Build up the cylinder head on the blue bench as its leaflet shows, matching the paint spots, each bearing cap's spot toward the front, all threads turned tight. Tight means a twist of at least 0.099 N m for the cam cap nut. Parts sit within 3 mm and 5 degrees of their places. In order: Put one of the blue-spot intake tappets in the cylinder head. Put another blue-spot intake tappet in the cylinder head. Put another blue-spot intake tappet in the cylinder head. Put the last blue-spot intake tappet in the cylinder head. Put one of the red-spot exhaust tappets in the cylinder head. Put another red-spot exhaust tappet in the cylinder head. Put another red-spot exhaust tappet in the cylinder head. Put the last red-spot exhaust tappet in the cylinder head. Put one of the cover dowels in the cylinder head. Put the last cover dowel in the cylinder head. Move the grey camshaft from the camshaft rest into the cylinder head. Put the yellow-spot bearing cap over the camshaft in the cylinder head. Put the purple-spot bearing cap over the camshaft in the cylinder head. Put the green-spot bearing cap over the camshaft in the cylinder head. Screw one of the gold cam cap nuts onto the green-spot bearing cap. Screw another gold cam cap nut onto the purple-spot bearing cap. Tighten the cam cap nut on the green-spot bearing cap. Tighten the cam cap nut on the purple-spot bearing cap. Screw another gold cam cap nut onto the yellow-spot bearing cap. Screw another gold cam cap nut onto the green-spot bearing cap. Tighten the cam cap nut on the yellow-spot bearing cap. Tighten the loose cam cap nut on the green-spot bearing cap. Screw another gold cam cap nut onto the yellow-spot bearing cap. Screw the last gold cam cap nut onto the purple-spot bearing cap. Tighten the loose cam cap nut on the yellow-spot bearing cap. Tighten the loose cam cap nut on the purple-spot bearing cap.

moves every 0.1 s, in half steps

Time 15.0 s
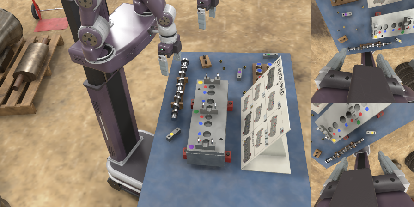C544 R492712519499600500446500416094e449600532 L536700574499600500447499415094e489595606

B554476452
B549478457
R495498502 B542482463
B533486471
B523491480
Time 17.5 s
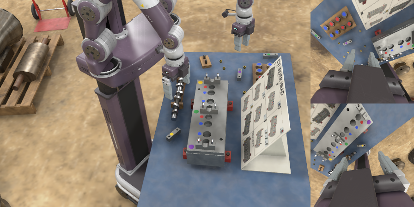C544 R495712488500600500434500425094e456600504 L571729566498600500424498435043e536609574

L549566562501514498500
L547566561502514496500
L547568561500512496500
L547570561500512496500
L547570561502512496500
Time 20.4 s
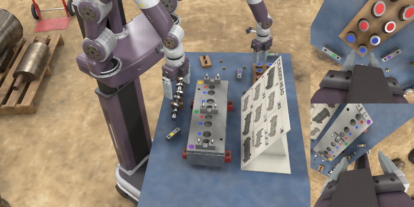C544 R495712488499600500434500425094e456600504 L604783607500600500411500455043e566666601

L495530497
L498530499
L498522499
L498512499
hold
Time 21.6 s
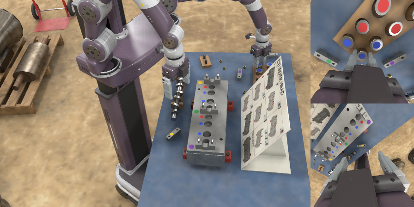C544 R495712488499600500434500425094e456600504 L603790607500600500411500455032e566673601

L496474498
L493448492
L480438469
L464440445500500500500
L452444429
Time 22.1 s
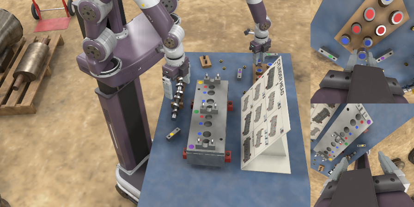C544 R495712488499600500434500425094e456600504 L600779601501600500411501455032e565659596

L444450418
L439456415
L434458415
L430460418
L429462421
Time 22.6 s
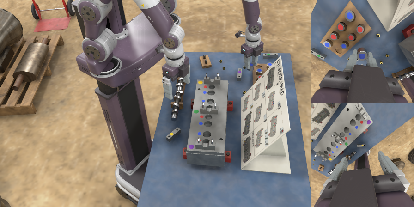C544 R495712488499600500434500425094e456600504 L584767578501600501411501455032e560643580

L426464422
L420464424
Re500502500 L419464427e466458437
L418464429
L416464433
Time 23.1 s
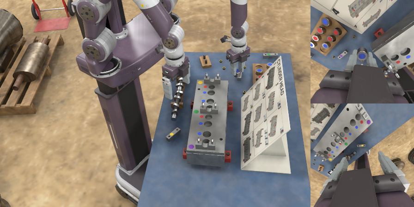C544 R495712488499600500434500425094e456600504 L563757557501600500411501455032e550631563

L411466437
Re500502500 L409480438e455476431
L408496442e454494428
L417514451e454514433
Re503500499 L431524459e456526447
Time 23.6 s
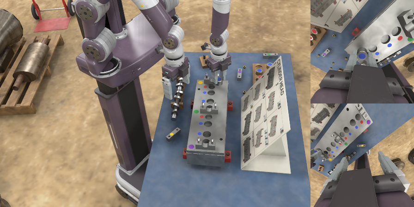C544 R495712488499600500434500425094e455600504 L540754541501600501411501455032e536627544

L451526472e471526462
L471522487e490524476
L487512495
hold
hold
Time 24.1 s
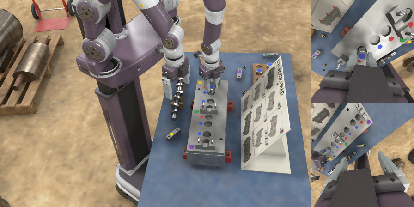C544 R495712488499600500434500425094e455600504 L533759537500600500411500455032e532631538

L497498501
hold
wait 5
L499500502
hold
hold
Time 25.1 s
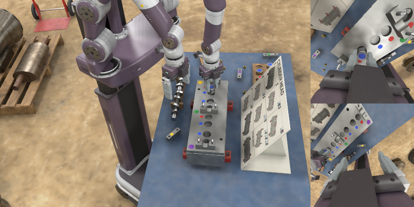C544 R495712488499600500434500425094e455600504 L533759537500600500411500455032e532632538

L499498502
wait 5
L496500503
L496506503
L496508503
L498508504
L498510504
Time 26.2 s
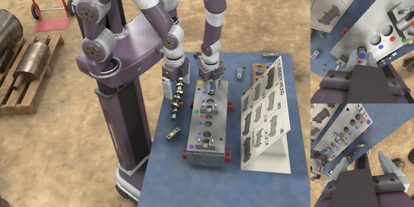C544 R495712488499600500434500425094e455600504 L532761537500600500411500455032e533634537

L499510502
L498508499
L497508501
L499510502
L499510502
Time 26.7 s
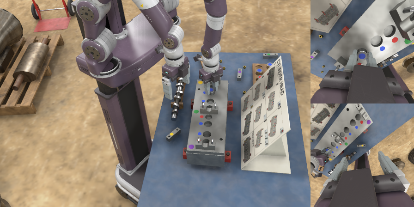C544 R495712488499600500434500425094e455600504 L533764537500600500411500455032e534637536

L497508501
L497506501
hold
hold
L497498501
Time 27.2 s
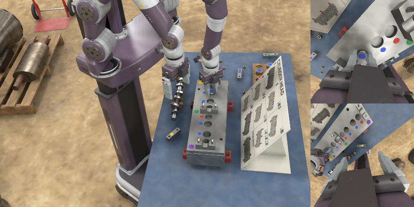C544 R495712488499600500434500425094e455600504 L532766537500600500411500455032e534638536

hold
hold
hold
L499498502500500500510
hold
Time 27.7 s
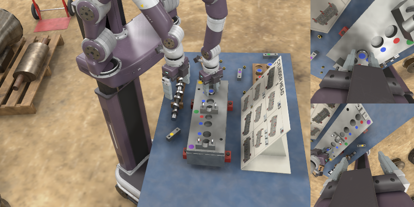C544 R495712488499600500434500425094e455600504 L532766538500600500411500455042e534638535

hold
hold
R493500496500502500500 L497492501
R473506483500506500500 L499472502
R450512467500514500500 L506454506
R429520451500530500500 L521448520
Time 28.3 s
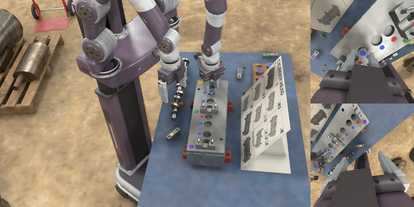C544 R490714484499600501430500429094e453600502 L533760538500600500411500455042e533633538

R416530442498544499500 L540448535
R414536441497552501500 L560452545
R416540442499556502500 L574462553
R418544441497558501500 L584480556
R417548442496556503500 L587496553
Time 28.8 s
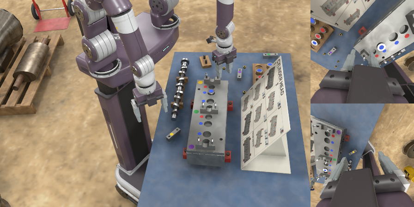C544 R467724467501600501405501470094e449603489 L551749550500600500411500455042e541623556

R416552444498552504500 L592512549
R420554446497544501500 L595522544
R429552451497532501500 L594528541
R440544459496520503500 L594530536
R456532472496510503500 L597532531
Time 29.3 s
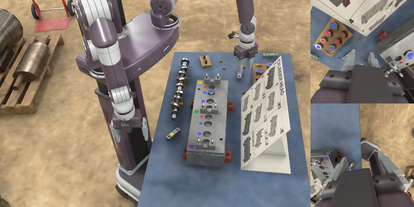C544 R448739454501600501400501505094e442614470 L576756561499600500411499455042e554632568

R473520483497504501500 L597534527
R486508492 L597536522
L593542518
L580558511
L564572507
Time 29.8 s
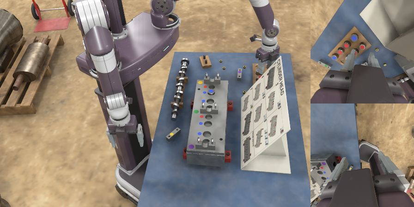C544 R445741451500600500400500507094e440616467 L601768566499600500411499455042e564651573

L548576503
L533566502
R497500501 L520550501
L511532501499498497500
hold
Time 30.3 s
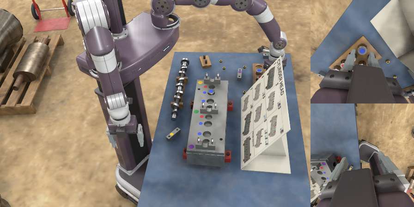C544 R445742451500600500400500507094e440616467 L610784566499600500411499455042e567671574

hold
hold
L497500501
hold
hold
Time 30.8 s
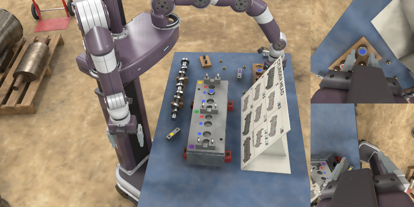C544 R445742451500600500400500507094e440616467 L610784566500600500411500454042e567672574

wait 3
R497498501
hold
hold
R497498501 L499508497
L498520495
L499520497
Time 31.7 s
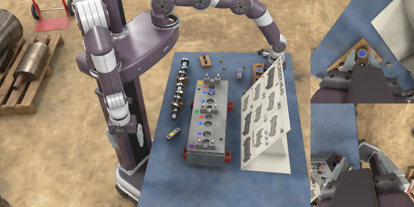C544 R445741451500600500400500507094e440616467 L610787566499600500411499454042e567674574

R497500501 L498516499
L497514501
L499510502
L499504502
hold
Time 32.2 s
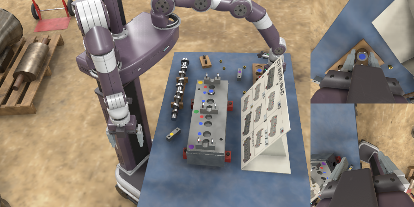C544 R445741451500600500400500507094e440616467 L610790566500600500411500454042e566678574

hold
L497498501500500500479
hold
hold
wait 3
L497472501
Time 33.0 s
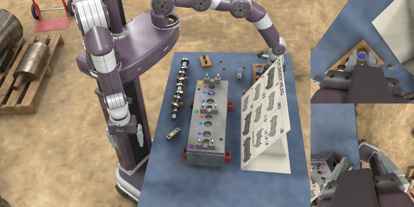C544 R445741451500600500400500507094e440616467 L610790566500600500411500454032e566678574

L494446499
L481422497
L465406497
L459402496
L454410493
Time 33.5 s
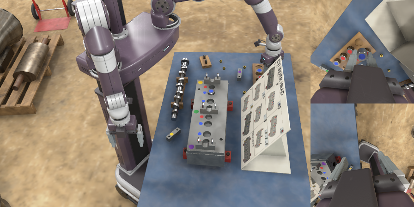C544 R445741451500600500400500507094e440616467 L604770565501600500411501454032e564655573

L444432491
L432454487
L416468480
L403476473
R497498501 L400478467
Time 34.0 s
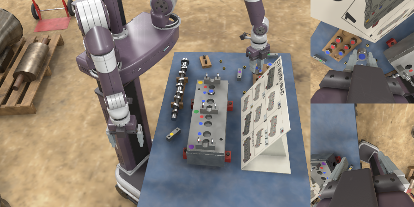C544 R445741451500600500400500507094e440616467 L585758560501600500411501454032e556636568

L400478463
L403478460
L406478455
L410478448
L413478442
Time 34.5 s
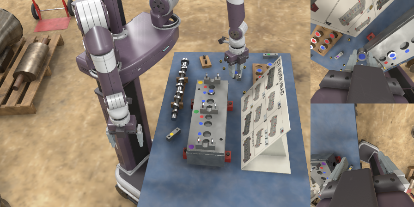C544 R445741451500600500400500507094e440616467 L559752548501600500411501454032e544626556

L418480436
L424480430
L428480426
L433480421
L440480416497502501500
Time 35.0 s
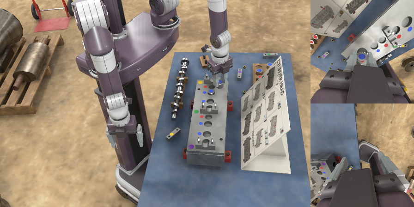C544 R444741451500600500400500507094e440616467 L539747528500600501411501454032e527622542

L445482412
L451486408
L457492407
L463510408
L470528407
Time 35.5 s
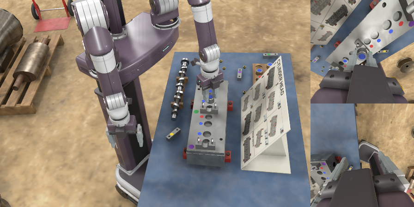C544 R444741451500600500400500507094e440616467 L527745503500600501411501455032e514624530

L476538408
L480542410498500499500
L484538419
L488534433
L493528453
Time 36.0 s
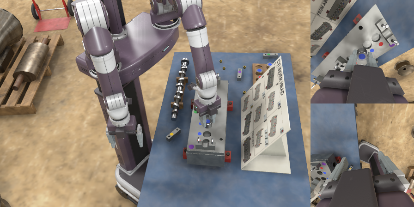C544 R444741451500600500400500507094e440616467 L522756480500600501411501455032e510641517

L495522475
L497510489
hold
hold
hold
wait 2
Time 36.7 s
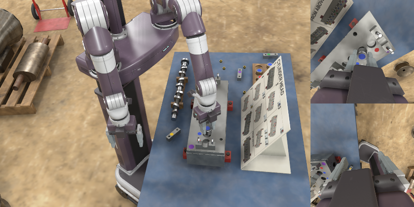C544 R444741451500600500400500507094e440616467 L521760476500600500411500455032e510645515

L503498504
hold
L500498504
hold
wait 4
L499500502
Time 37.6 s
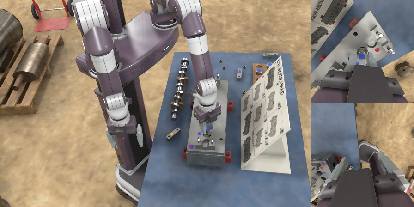C544 R444741451500600500400500507094e440616467 L521760476500600500411500455032e510645515

L496504503
L494506503
L496508503
L499508502
L499508502
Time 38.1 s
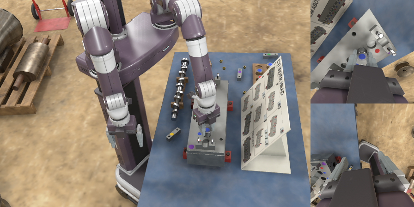C544 R444741451500600500400500507094e440616467 L520762476500600500411500455032e509647515

L499508502
L500510504
L501510503
L501508503
L499508502
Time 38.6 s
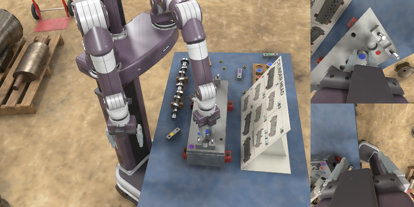C544 R444741451500600500400500507094e440616467 L520765476500600500411500455032e510649514

L499508502
hold
hold
hold
L501500503500500500510
hold
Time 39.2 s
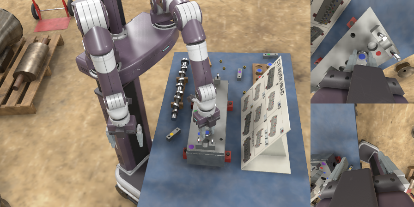C544 R444741451500600500400500507094e440616467 L520766476500600500411500455032e510650514

hold
hold
L500486504
L500464504
L508450515
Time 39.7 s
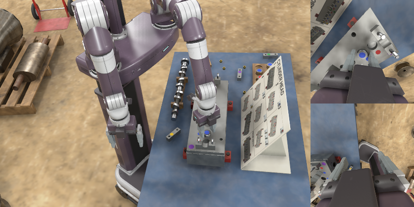C544 R444742451500600500400500507094e440616467 L521763476500600500411500455042e510647515

L520450535
L536458555
L550466576500498500500
L556470586
L557472589502498501500
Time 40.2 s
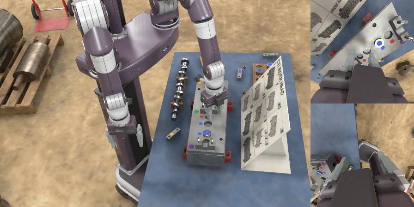C544 R444741451500600500400500507094e440616467 L531752492500600499411500454042e517633524

L557478589502496501500
L559488590
L559502590503498499500
Re499500502 L559518590503496499500e559504534
L560528588
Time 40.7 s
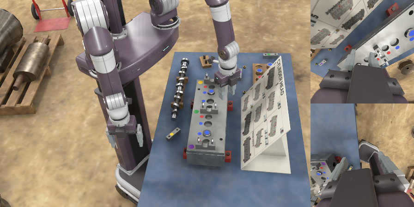C544 R444741451500600500400500507094e440616467 L547751516500600500413500451042e531628537

L560532588501496498500
L557534589501496498500
L557532589501496498500
L557532589501496498500
L558532587501496498500
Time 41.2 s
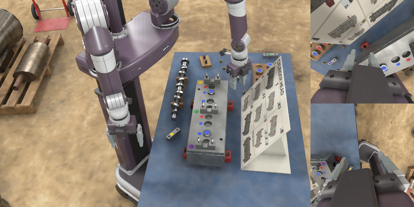C544 R444741451500600500400500507094e440616468 L564760539500600499414500448042e547635551

L558534587500496500500
L558534587500496500500
L558532587503496499500
L558530587
L558528587501496498500
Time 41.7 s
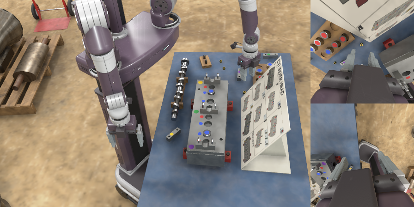C544 R445741451500600500400500507094e440616468 L580769563499600500416499446042e559645569

L558530587
L558532587502498496500
L558536587502498496500
L554536581501498498500
L547534570
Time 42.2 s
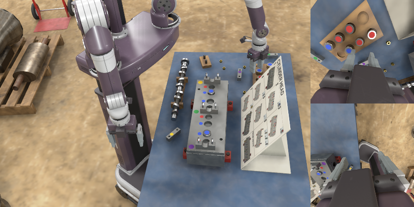C544 R445741451500600500400500507094e440616468 L595779586499600499417499444042e565657587

L534528555
L523524537
L512516520
hold
hold
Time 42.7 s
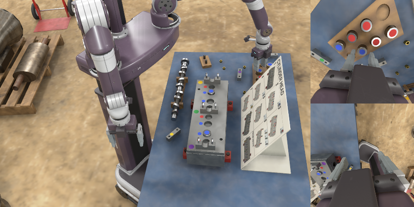C544 R445741452500600500400500507094e440616468 L601784595500600499417499444042e566666593

hold
L499498502
hold
hold
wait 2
L498498499
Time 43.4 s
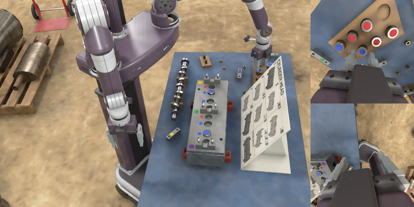C544 R445741451500600500400500507094e440616468 L601784595500600500417500444042e566666593

L496498498
L495498497
hold
hold
hold
L500508500
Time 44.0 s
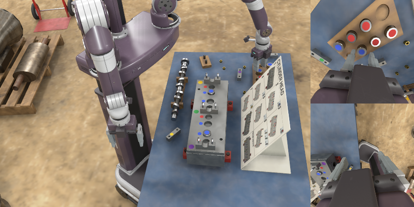C544 R445741451500600500400500507094e440616468 L601784594500600500417500444042e566665592

L500518500
L500520500
L500516500
L497514501
L497510501
